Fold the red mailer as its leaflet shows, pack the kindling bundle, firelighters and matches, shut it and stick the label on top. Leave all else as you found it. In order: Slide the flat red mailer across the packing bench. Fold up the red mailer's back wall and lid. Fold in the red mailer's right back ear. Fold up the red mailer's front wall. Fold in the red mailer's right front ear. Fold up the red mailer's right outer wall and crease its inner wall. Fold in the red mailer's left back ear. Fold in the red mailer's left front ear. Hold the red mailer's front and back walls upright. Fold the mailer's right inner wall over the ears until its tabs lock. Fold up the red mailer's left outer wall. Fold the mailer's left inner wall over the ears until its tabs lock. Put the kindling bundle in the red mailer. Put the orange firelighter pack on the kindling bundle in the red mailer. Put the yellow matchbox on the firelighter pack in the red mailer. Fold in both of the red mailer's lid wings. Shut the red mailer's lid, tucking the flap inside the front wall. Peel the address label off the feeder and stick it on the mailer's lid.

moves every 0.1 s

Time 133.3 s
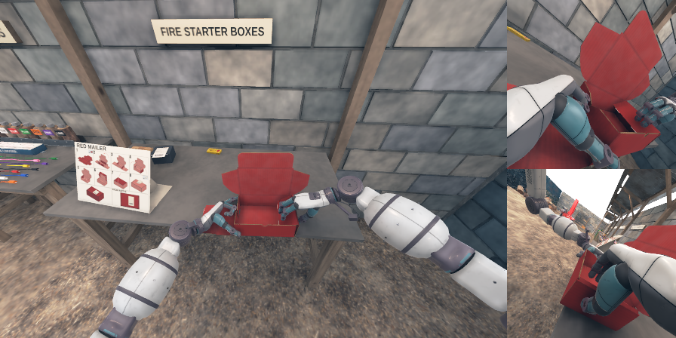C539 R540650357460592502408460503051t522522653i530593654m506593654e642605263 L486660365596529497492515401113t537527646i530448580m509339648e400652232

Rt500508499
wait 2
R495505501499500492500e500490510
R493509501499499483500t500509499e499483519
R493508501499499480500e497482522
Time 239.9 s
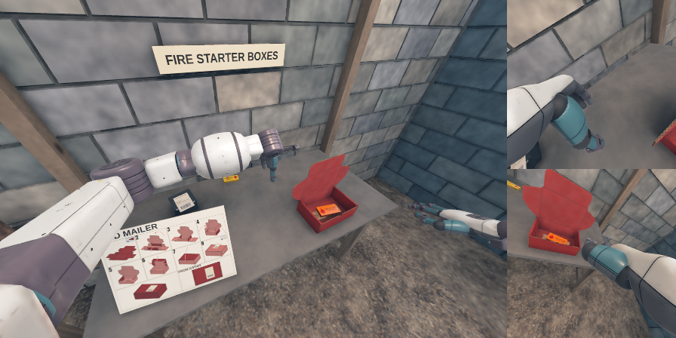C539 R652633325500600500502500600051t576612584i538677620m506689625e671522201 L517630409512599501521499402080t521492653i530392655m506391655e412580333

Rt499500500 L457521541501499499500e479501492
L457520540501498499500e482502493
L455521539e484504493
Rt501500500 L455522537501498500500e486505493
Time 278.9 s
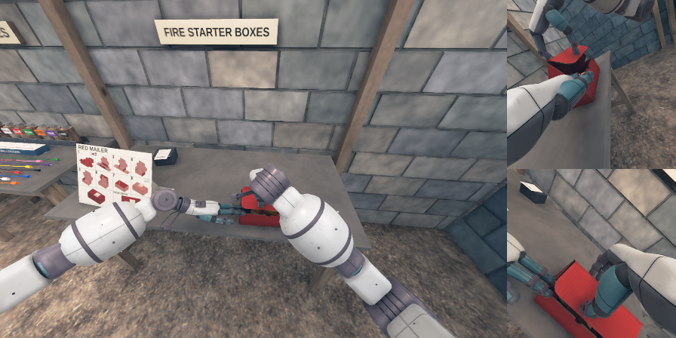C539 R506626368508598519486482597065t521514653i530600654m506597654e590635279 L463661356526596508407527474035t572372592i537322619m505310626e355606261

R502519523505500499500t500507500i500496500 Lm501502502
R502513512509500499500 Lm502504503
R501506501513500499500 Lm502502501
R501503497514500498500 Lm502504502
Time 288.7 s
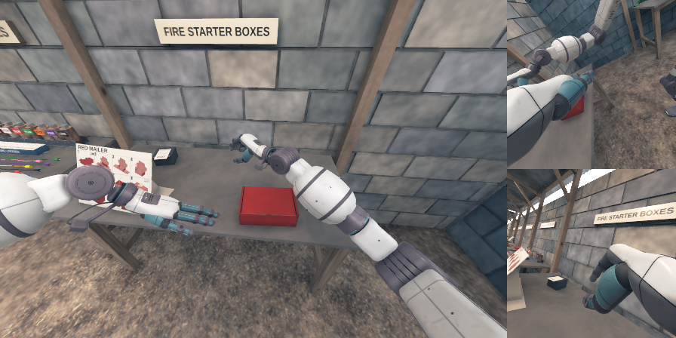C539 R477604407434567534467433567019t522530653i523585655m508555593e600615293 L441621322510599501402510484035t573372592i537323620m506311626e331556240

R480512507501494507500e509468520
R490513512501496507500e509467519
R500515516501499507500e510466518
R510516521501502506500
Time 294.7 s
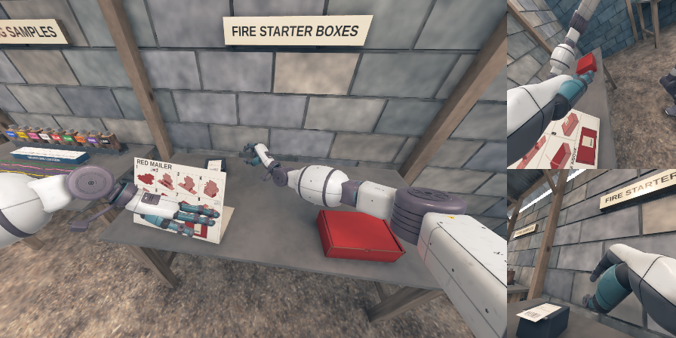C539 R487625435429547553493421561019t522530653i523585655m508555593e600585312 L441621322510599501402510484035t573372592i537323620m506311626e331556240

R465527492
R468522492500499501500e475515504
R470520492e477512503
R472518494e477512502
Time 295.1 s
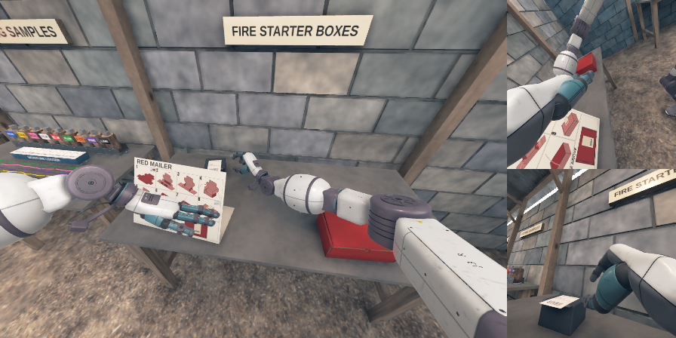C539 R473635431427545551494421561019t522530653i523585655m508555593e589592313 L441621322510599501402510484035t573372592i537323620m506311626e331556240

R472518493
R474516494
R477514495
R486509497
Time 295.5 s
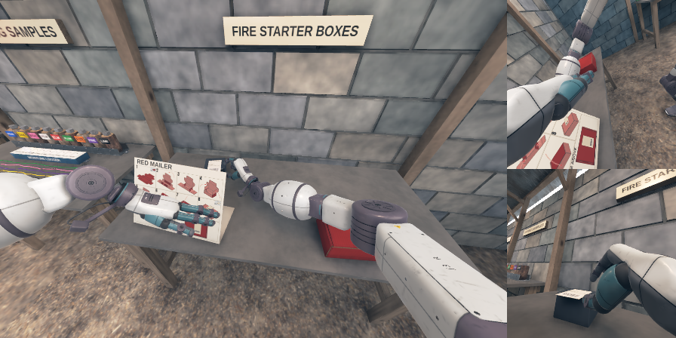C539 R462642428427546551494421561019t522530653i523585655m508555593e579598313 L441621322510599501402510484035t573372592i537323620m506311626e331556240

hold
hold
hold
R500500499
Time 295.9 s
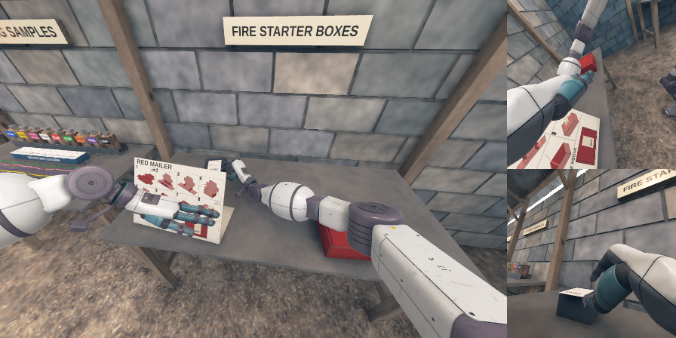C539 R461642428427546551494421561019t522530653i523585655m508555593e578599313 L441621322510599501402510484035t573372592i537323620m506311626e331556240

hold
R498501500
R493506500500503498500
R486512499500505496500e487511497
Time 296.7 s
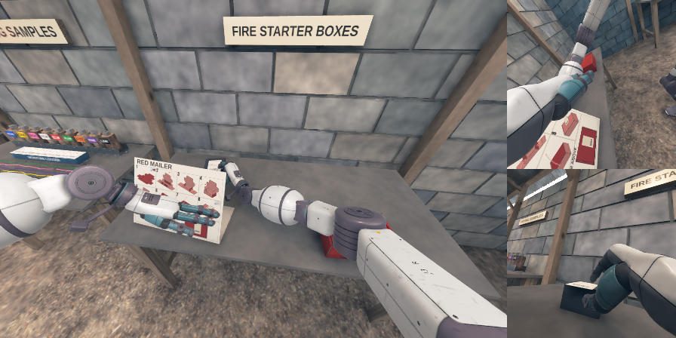C539 R453648430434549557493421561019t522530653i523585655m508555593e569603312 L441621322510599501402510484035t573372592i537323620m506311626e331556240

R490502512
R490502511
R494501506
R498501502
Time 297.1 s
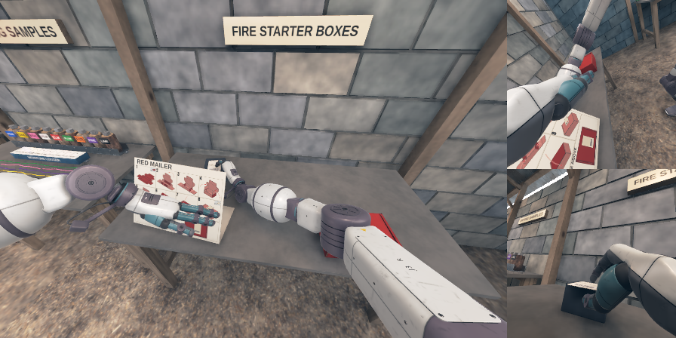C539 R449649434434549557493421561019t522530653i523585655m508555593e561602313 L441621322510599501402510484035t573372592i537323620m506311626e331556240

hold
hold
hold
hold
Rt500501500i500499500
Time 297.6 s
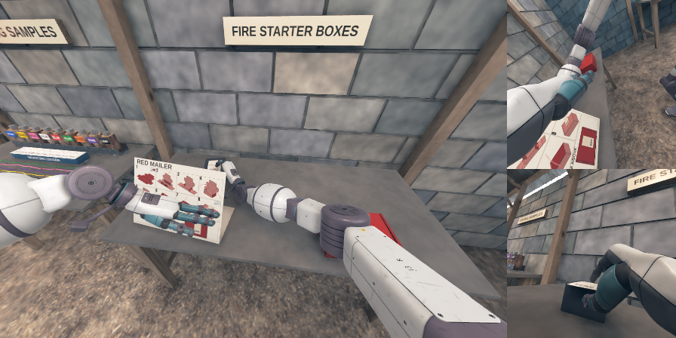C539 R449649434434549557494421561019t522530653i523585655m508555593e561602313 L441621322510599501402510484035t573372592i537323620m506311626e331556240

Rt500504500i500495500
hold
Rt500504500i501495500
Rt500503500i501495500
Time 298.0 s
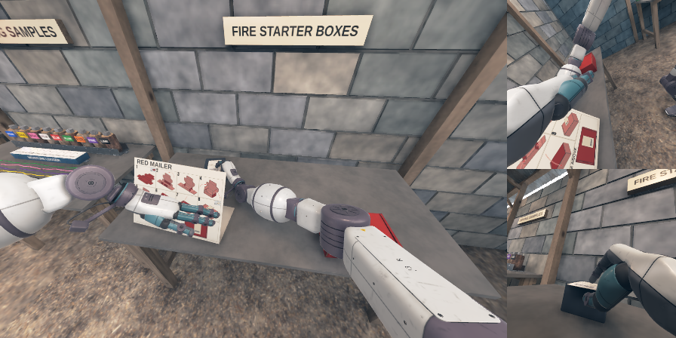C539 R449649434434549557494421561013t522534653i523581655m508555593e561602314 L441621322510599501402510484035t573372592i537323620m506311626e331556240

Rt500503500i501495500
Ri500495500
Rt499503500i500495500
Rt499503500i500495500
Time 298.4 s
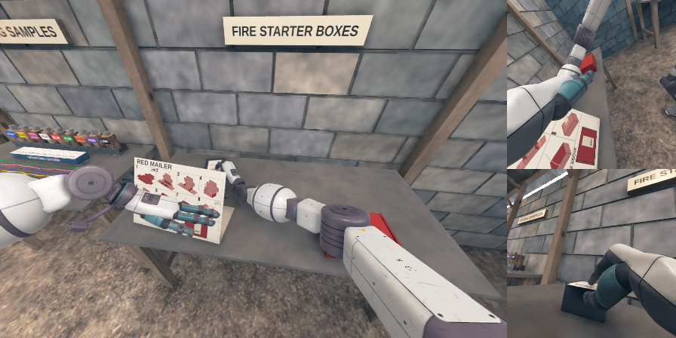C539 R449649434434549557494421561007t521537653i524574655m508555593e561602313 L441621322510599501402510484035t573372592i537323620m506311626e331556240

Rt500504500i501495500
Rt500504500i500495500
Rt500504500i500495500
Rt500504500i501495500
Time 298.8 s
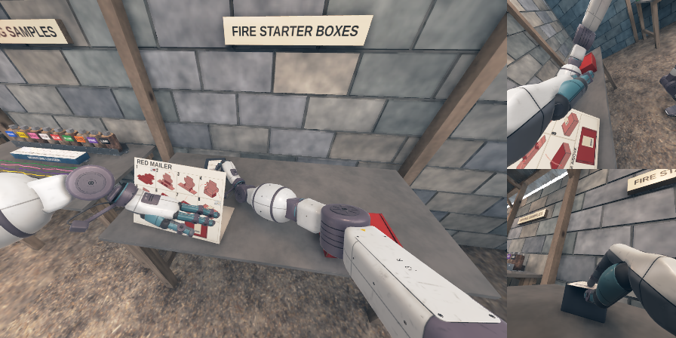C539 R449649434434549557494421561000t521542653i524569655m508555593e561602314 L441621322510599501402510484035t573372592i537323620m506311626e331556240

Rt500504500i500497500
R500500500t500504500i500500499
Rt500505500
Rt500501500i500497499
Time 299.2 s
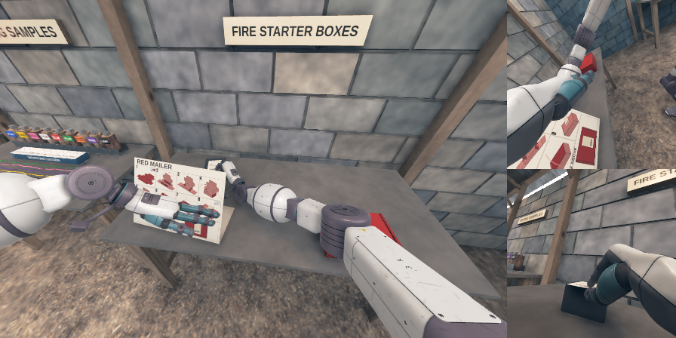C539 R449649434434549557494421561000t522545653i524569655m508555593e561602314 L441621322510599501402510484035t573372592i537323620m506311626e331556241

Rt500504499i501492499m500500499
Rt501507497i502487497m500499496
Rt501510497i502488496
Rt501512496i502488495m500500496
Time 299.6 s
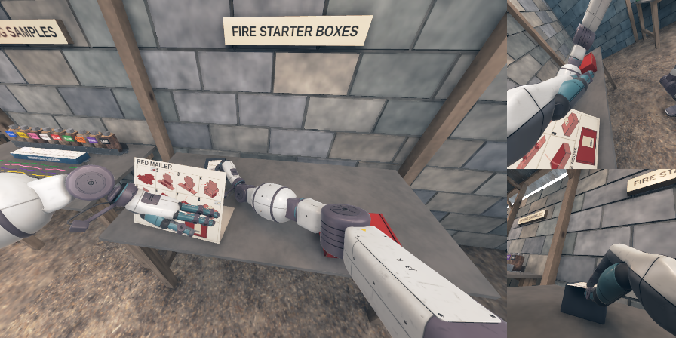C539 R449648434434549557494421561000t522545653i525566655m508554589e561602314 L441621322510599501402510484035t573372592i537323620m506311626e331556241

Rm500500496
Rt501509497m501500496
Ri502488496m501500496
R500501500m500500496
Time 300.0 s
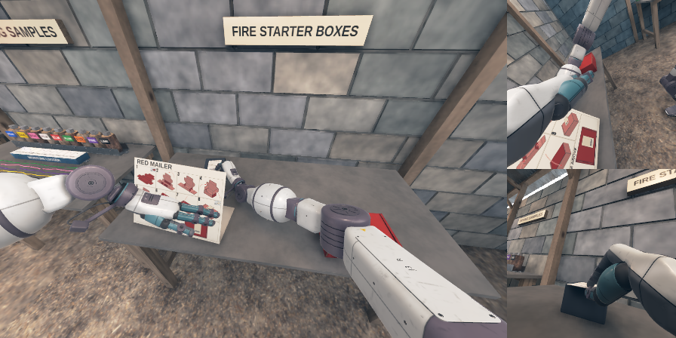C539 R449648434434549557494421561000t522547652i525566655m509554584e561602314 L441621322510599501402510484035t573372592i537323620m506311626e331556241

Rm500500496
Rm500500496
hold
Rm500501498
hold
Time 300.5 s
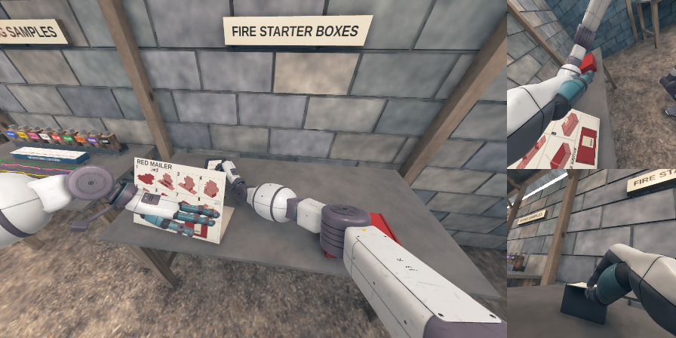C539 R449648434434549557494421561000t522547652i525566655m509555579e561602314 L441621322510599501402510484035t573372592i537323620m506311626e331556241

hold
R500501500
R500500500
R500494501
R500488502
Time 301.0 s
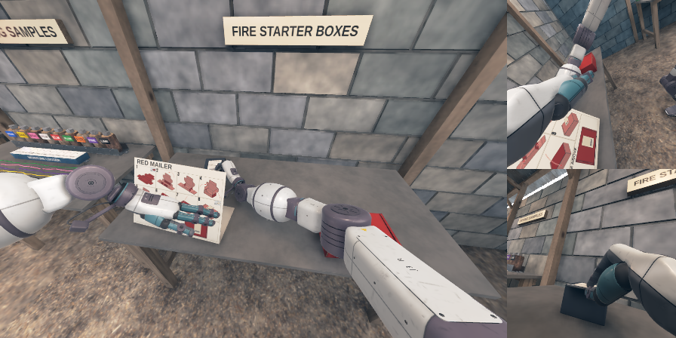C539 R449648434434549557494421561000t522547652i525565655m509555579e562602314 L441621322510599501402510484035t573372592i537323620m506311626e331556240

R499483503t500506499i501491497m500501499
R500481503t500507498i501491497e507491504
R500479505t500503499i501495498e505489505
R499479507t500501499i500497499m500500501e503489505
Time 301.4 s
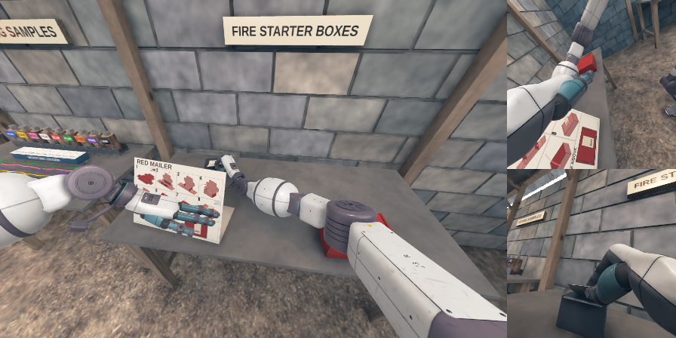C539 R449641435435549557494421561000t522548652i525563655m509556579e564599315 L441621322510599501402510484035t573372592i537323620m506311626e331555240

R499478508m500499502
R499477509
R499474510t501502500m500499502
R500473509i500498499
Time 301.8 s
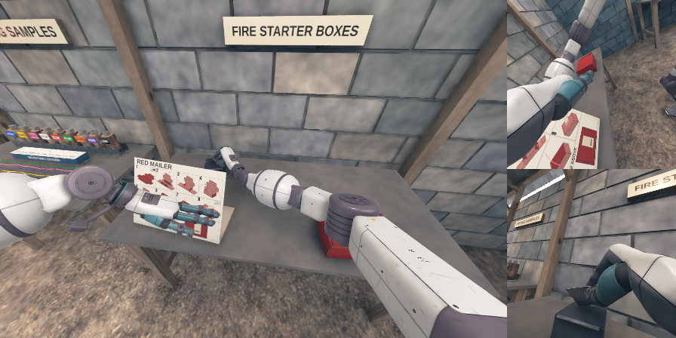C539 R449631439435550557493421561000t521546652i525563655m509555580e565594317 L441621322510599501402510484035t573372592i537323620m506311626e331556240

R506472509e508484506
R513474509t501503499
R524480508i501497499
R533487507
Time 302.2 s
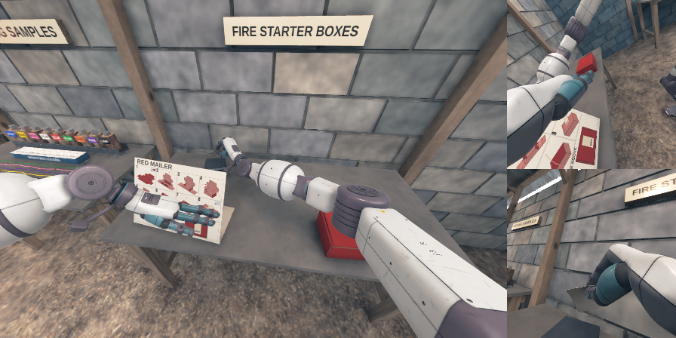C539 R454619443435550557493421561000t522547652i525564654m509555581e570589319 L441621322510599501402510484035t573372592i537323620m506311626e331556241

R537490506t501503499i501496499
R536491505e527491498
R532492505i500497499
R526493504
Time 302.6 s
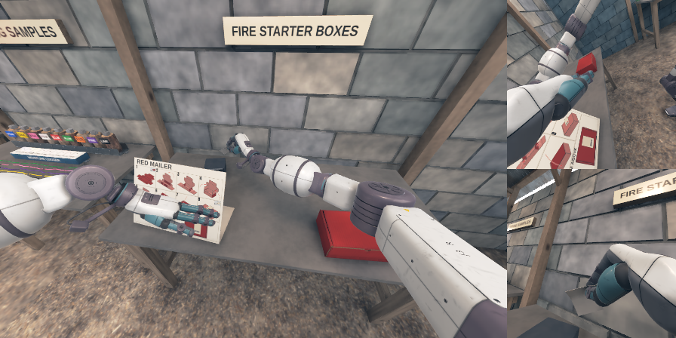C539 R469615446435549557494421561000t522547652i526564655m509555581e581586318 L441621322510599501402510484035t573372592i537323620m506311626e331555240

R515497502
R506499501
hold
hold
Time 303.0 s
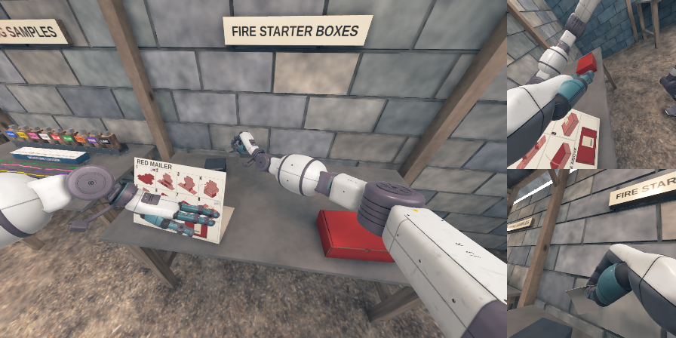C539 R473614446434549557494421561000t522547652i525564654m509555581e584585318 L441621322510599501402510484035t573372592i537323620m506311626e331556240

R516500490500501501500
R533500479500502502500e540502485
R548500472500503503500e553501479
R551497468500503503500t501505499i501495499m500500499e555500475
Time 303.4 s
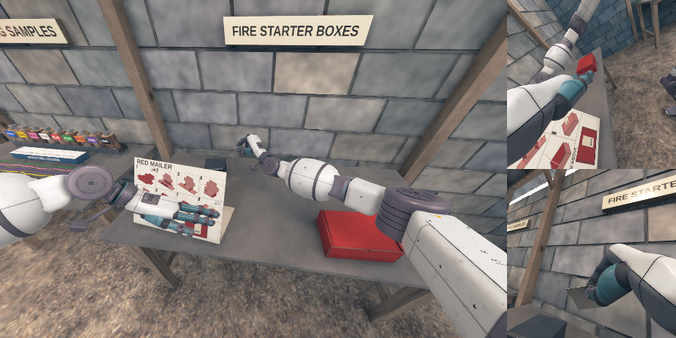C539 R484613440435548559497421561000t522547652i525564654m509555581e598586313 L441621322510599501402511484035t573372592i537323620m506311626e331555240

R553500466500502503500t501506498i501494498e555501470
R552499467500502503500t501507498i501493497m500501498e552500468
R552500467500503504500t501508498i501492497e549500466 L499500500
R552500467500503504500t501509498i501491497e547500464 L503500500
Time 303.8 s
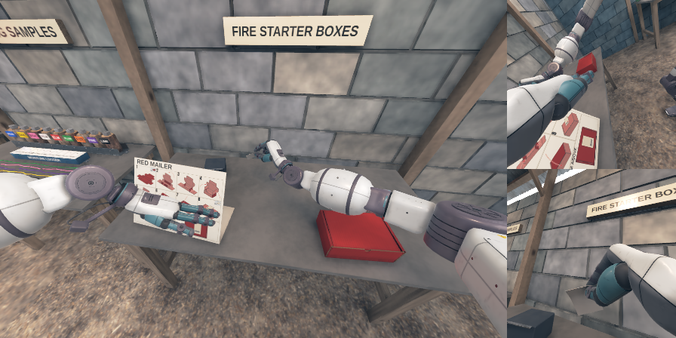C539 R507613426436545562504421561000t522547652i525563654m509556580e620586300 L441621322510599501402511484035t573372592i537323620m506311626e331555240

R553499467500502504500m500500499e545499462 L518502503
R553500467500502503500t502509497e542498460 L535506506
R553500467500502503500t502510497i502490496e540496459 L547508509500501501500
R552500466500502504500e538494458 L552509510
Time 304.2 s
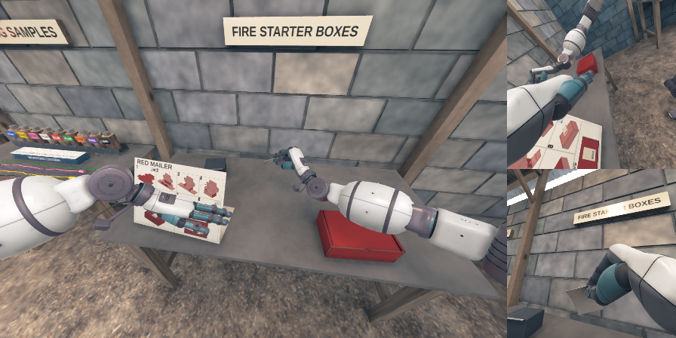C539 R529613413436542565510421561000t522548652i525563655m509556579e639585284 L453623324510599501402510485035t573372592i537323620m506311626e336572250

R552501465500503504500e536493457 L554509510
R550500463501503504500e533491456 L554507510500500501500
R549500460501503504500 L553507509
R547501459500502504500 L553508509
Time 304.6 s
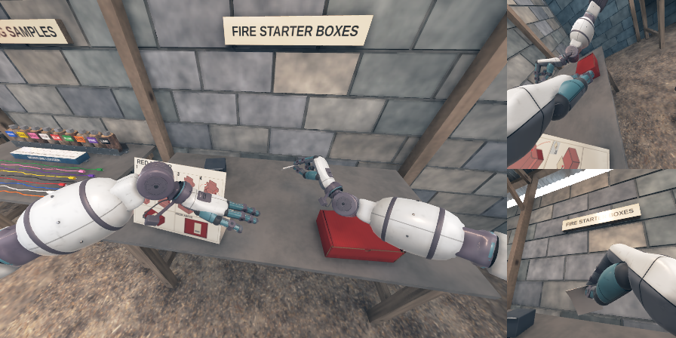C539 R551613397437538568517422560000t522548652i526563655m509556579e653581265 L476627329508600500402508485035t573372592i537323620m506311626e351593268

R546502458500502503500 L553509509501501500500
R544501456500503503500 L553508509
R543502454500503504500e522480454 L553508509501501500500
R541502453500503504500 L553508509500501501500
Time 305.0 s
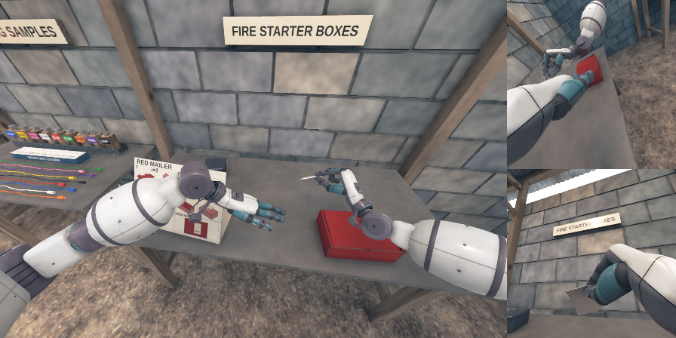C539 R570614379439536571523423559000t522548652i526563655m509556579e664575245 L498630333508600501401508486035t573372592i537323620m506311626e370607283

R540502453500503504500 L553508509
R539504452500503504500 L553508509
R539503451501502503500 L553508509501501500500
R538503450500502503500 L553507509
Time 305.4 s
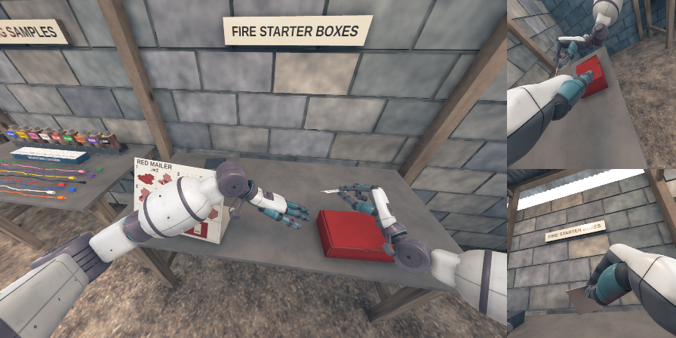C539 R587615359441533574530424558000t522548652i526563655m509556579e671565226 L521634337506600500401506487035t573372592i537323620m506311626e391614296

R538503451500503504500 L553508509
R538504453500503504500 L552509510501500500500
R535508459500502503500 L552509510e547504519
R532514468500501502500 L551508509501501500500
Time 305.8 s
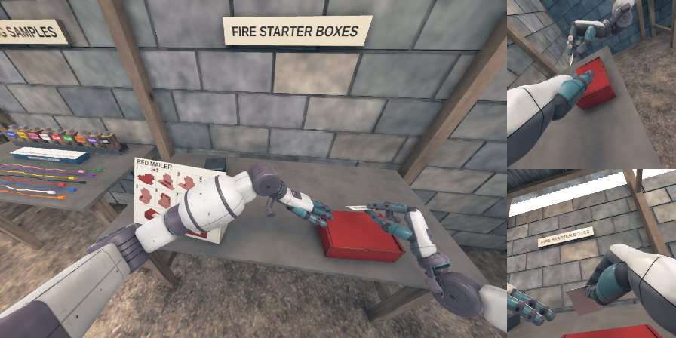C539 R603616340442530576536426557000t522548652i526563655m509556579e673554211 L544637342506600500401506487035t573372592i537323620m506311626e413617305

R525521481 L543507508
R519523493 L533505507
R509516499 L518503504
Rt502506498i501493498
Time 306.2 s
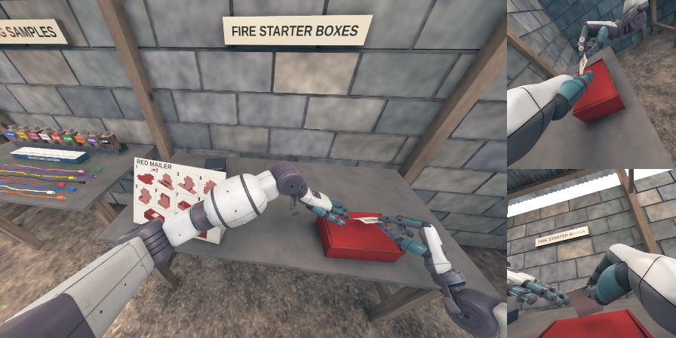C539 R611624335442529576537426556000t522548652i526563655m509556579e673554209 L558639344505600500401505488035t573372592i537323620m506311626e426617309

R500500499500501500500t502504499i500495499
R499499499t502503499i500496499m500500501 L498500500500500500500
Rm500500502
hold
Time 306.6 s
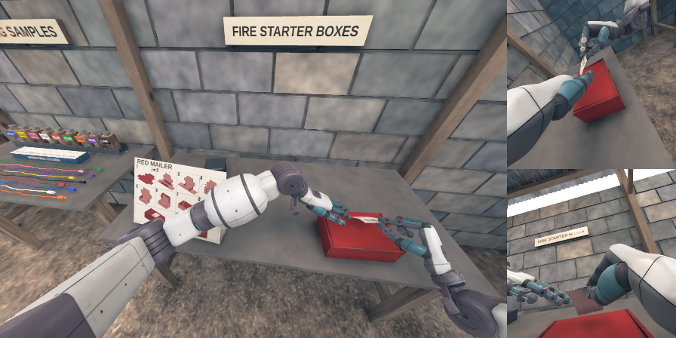C539 R611624335443529577537426556000t522547653i525563655m509556580e673555210 L558639345505600501401505488035t573372592i537323620m506311626e426618309

hold
L500500500
R501505501 L507501499
R502514504 L520505498
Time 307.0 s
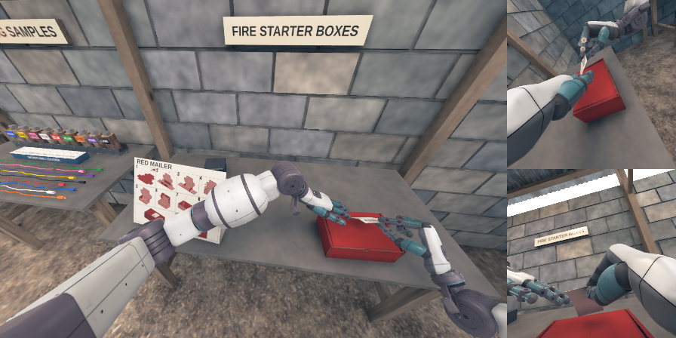C539 R612625336443529577537426556000t522547653i525563655m509556581e674555210 L559639345505600501401505488035t573372592i537323620m506311626e427618309

R502520504 L531508498
R502521500499501500500 L537509498500501500500
R501518495 L534508497
R499516492 L528506497
